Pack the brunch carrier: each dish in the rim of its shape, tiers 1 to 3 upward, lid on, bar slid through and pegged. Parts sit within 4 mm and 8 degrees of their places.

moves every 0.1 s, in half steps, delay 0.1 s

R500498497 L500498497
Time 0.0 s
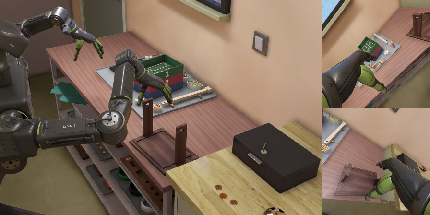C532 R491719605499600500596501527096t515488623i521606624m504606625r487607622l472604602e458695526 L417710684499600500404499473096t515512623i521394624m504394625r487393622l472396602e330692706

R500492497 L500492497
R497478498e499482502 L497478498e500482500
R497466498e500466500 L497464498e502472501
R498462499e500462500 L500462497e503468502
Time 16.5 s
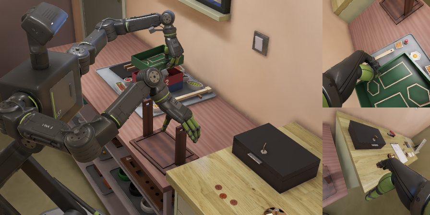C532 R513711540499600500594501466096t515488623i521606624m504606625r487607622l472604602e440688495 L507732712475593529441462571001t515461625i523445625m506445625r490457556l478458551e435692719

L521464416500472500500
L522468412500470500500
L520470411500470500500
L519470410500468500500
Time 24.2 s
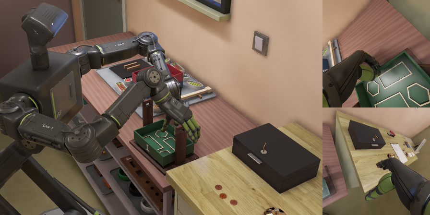C532 R513711540499600500594501466096t515488623i521606624m504606625r487607622l472604602e440688495 L516765614473595483420468449001t515461625i524445625m506445625r490457556l478458551e482691679

hold
L498500499
L500502500
L499506502498500499500
L497508500
L498508499
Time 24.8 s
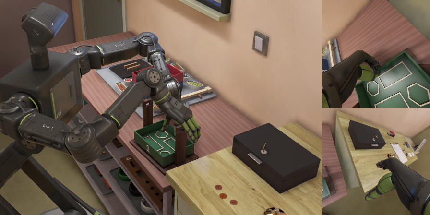C532 R513711540499600500594501466096t515488623i521606624m504606625r487607622l472604602e440688495 L516766614473595482420468449001t515461625i524445625m506445625r490457556l478458551e482692679

L498504499
hold
hold
L497500500t500492498i500503499m500505498
Lt499500500i500501500m500501500
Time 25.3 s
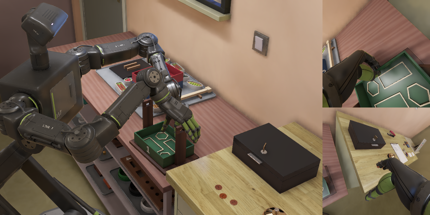C532 R513711540499600500594501466096t515488623i521606624m504606625r487607622l472604602e440688495 L516768614473595482420468449001t515461625i523445625m506446625r490457556l478458551e482692679

Lt500502500i500498500m500498500
Lt500504500i500496500m500495500
Li500496500
Lm500498500
Li500499500m500499500r500501502l500501501
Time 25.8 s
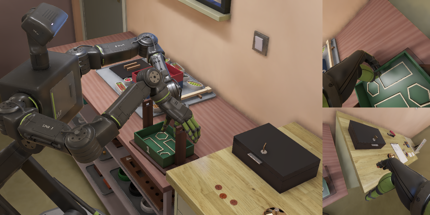C532 R513711540499600500594501466096t515488623i521606624m504606625r487607622l472604602e440688495 L516768615473595482420467449008t515465625i524442625m506442625r490457556l478458551e482693679

Lr500502506l501502505
L497492498t500500499r500502504l500502504
L498486499r500502507l501501506
L498472499
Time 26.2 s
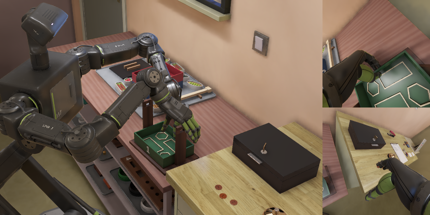C532 R513711540499600500594501466096t515488623i521606624m504606625r487607622l472604602e440688495 L516768615473595482420467449010t515466625i524441625m506441625r490459560l478460554e482692679

L498454499r500501505l501500504
L498448499
L497458498
L498472499
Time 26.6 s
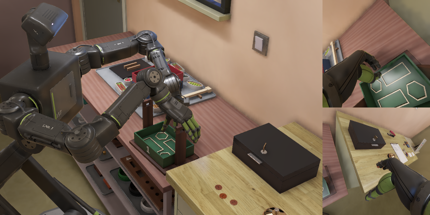C532 R513711540499600500594501466096t515488623i521606624m504606625r487607622l472604602e440688495 L516760614473595482420467449010t515466624i524441625m506441625r490460565l479460559e481690680

hold
hold
hold
hold
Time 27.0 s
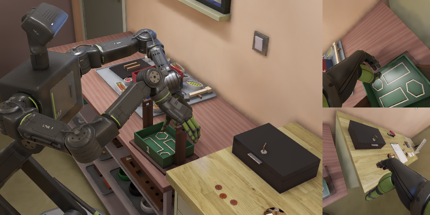C532 R513711540499600500594501466096t515488623i521606624m504606625r487607622l472604602e440688495 L516756614473595482420467449010t515466624i524441625m506441625r490460566l479460559e481688681

L496496509501500498500t500507500i500493500m501493500
L494494525503502500500t500516500i500484500m501484500
L492492549503506500500e478494534
L489488566504508498500e466492550
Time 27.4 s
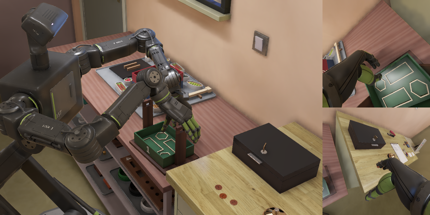C532 R513711540499600500594501466096t515488623i521606624m504606625r487607622l472604602e440688495 L516756618473595483419468450029t515475624i524431625m507431625r490460566l479460559e480688683

L486486584505510496500
L483484594507512498500
L480486599506512499500
L478484598507512498500
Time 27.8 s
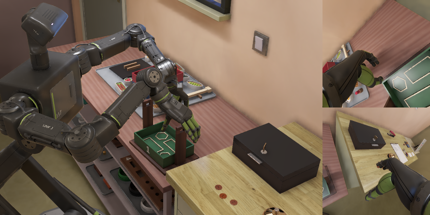C532 R513711540499600500594501466096t515488623i521606624m504606625r487607622l472604602e440688495 L513754638473596489415471456042t515482624i524425625m507425625r490460566l479460559e469688697

L474484597507512498500
L469484594507512498500
L465484593507512498500
L460484592507512498500
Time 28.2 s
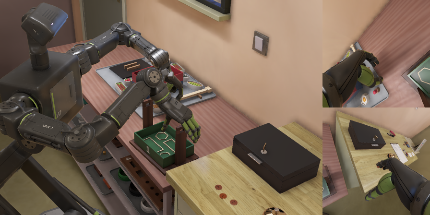C532 R513711540499600500594501466096t515488623i521606624m504606625r487607622l472604602e440688495 L507751660474597496411475463042t515482624i524425625m507425625r490460566l479460559e452692711

L454484590507512498500
L449484587507512498500
L443482585508512496500e393534521
L440484582508512496500e389538513
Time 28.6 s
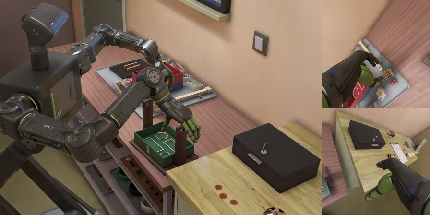C532 R513711540499600500594501466096t515488623i521606624m504606625r487607622l472604602e440688495 L497747680476597502407478470042t515482624i524425625m507425625r490460566l479460559e429698720

L437484580507510498500e392538503
L436484577507510498500e396536493
L441486568504510498500
L449488557504510498500
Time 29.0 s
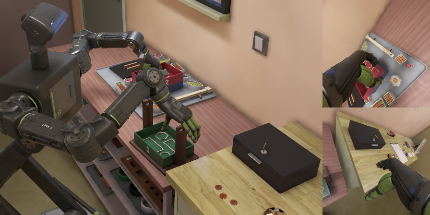C532 R513711540499600500594501466096t515488623i521606624m504606625r487607622l472604602e440688495 L484744698480598508404482477042t515482624i524425625m507425625r490460566l479460559e405707721

L463490540504508498500
L476494522
L490496510
L498498503
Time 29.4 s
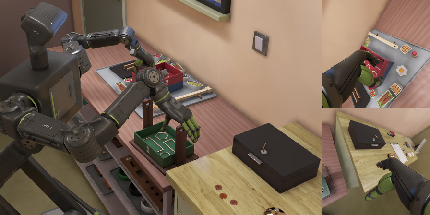C532 R513711540499600500594501466096t515488623i521606624m504606625r487607622l472604602e440688495 L476743706482598511403484481042t515482624i524425625m507425625r490460566l479460559e392710718

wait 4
L500498497
hold
L501498498
hold
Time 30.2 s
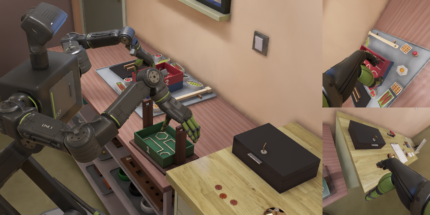C532 R513711540499600500594501466096t515488623i521606624m504606625r487607622l472604602e440688495 L477743706481598511403484481042t515482624i524425625m507425625r490460566l479460559e392709718

hold
hold
B500500505
B500500518
B501500536
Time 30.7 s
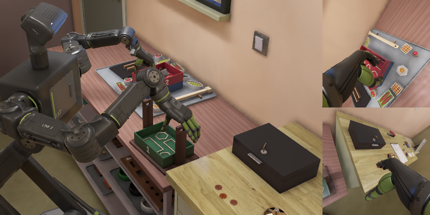C532 R514711540499600500594501467096t515488623i521606624m504606625r487607622l472604602e441688495 L477743706481598511403484480042t515482624i524425625m507425625r490460566l479460559e391709718

B502500550
B502500558
B502500558
B502500551
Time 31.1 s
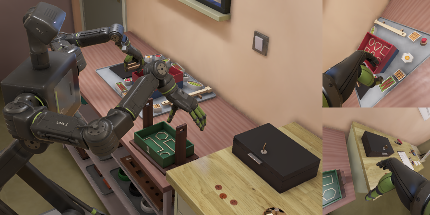C532 R520711559499600500598501480096t515488623i521606624m504606625r487607622l472604602e455688504 L461743718480598508407483467042t515482624i524425625m507425625r490460566l479460559e375709718

L498496496 B501500538
B500500520
hold
hold
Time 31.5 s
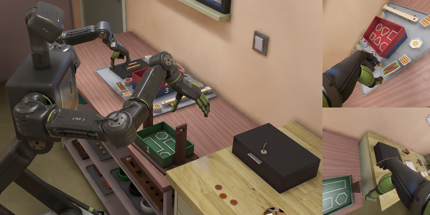C532 R524711575499600500600501492096t515488623i521606624m504606625r487607622l472604602e466688513 L446743726479598505412484456042t515482624i524425625m507425625r490460566l479460559e360709715

hold
hold
hold
hold
hold
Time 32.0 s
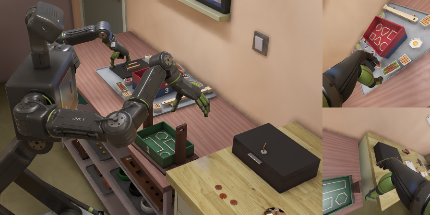C532 R524711575499600500600501492096t515488623i521606624m504606625r487607622l472604602e465688513 L446743726479598506412484456042t515482624i524425625m507425625r490460566l479460559e361709716

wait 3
L504504498
L510510500
L509522501
L506534502
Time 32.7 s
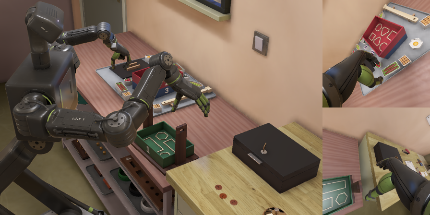C532 R524711575499600500600501492096t515488623i521606624m504606625r487607622l472604602e465688513 L447744726479598506412484456042t515482624i524425625m507425625r490460566l479460559e361709716

L503540500
L500540497e492510494
L497540498e490512493
L498542499e494508495
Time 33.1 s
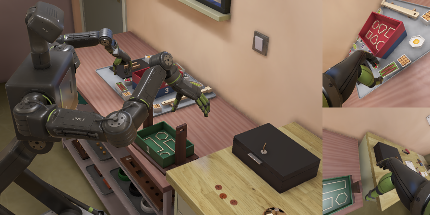C532 R524711575499600500600501492096t515488623i521606624m504606625r487607622l472604602e465688513 L448753726479598505412483456042t515482624i524425625m507425625r490460566l479460559e361710716

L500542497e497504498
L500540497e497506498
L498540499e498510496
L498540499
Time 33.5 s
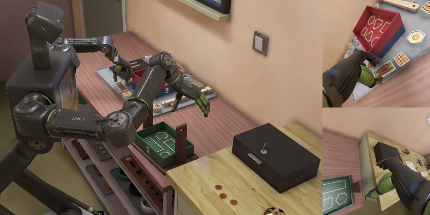C532 R524711575499600500600501492096t515488623i521606624m504606625r487607622l472604602e465688513 L448763726479598506412483456042t515482624i524425625m507425625r490460566l479460559e360711715

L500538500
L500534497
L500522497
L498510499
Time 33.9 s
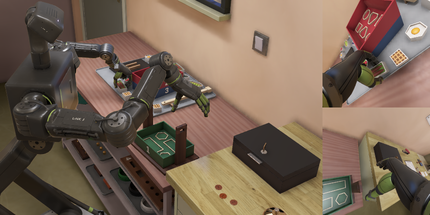C532 R524711575499600500600501492096t515488623i521606624m504606625r487607622l472604602e465688513 L448772726479598506412483456042t515482624i524425625m507425625r490460566l479460559e360712715

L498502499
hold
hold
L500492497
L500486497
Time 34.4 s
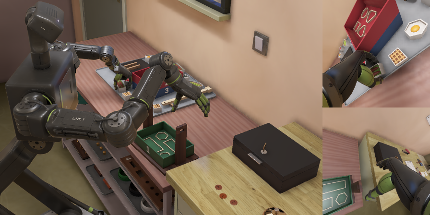C532 R524711575499600500600501492096t515488623i521606624m504606625r487607622l472604602e465688513 L447774726479598506412483456042t515482624i524425625m507425625r490460566l479460559e360712715

L498476499
L498468499500502500500e494500498
L498464499
L500464497
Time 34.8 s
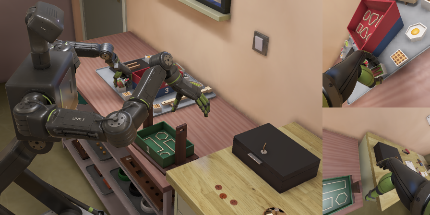C532 R524711575499600500600501492096t515488623i521606624m504606625r487607622l472604602e465688513 L448769726479598506411484457042t515482624i524425625m507425625r490460566l479460559e360712715

L500472497
L498482499
L500490500
hold
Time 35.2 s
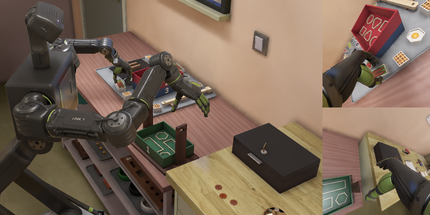C532 R524711575499600500600501492096t515488623i521606624m504606625r487607622l472604602e465688513 L448764726479598506411484457042t515482624i524425625m507425625r490460566l479460559e360711715

hold
hold
hold
L500486497
L500472497
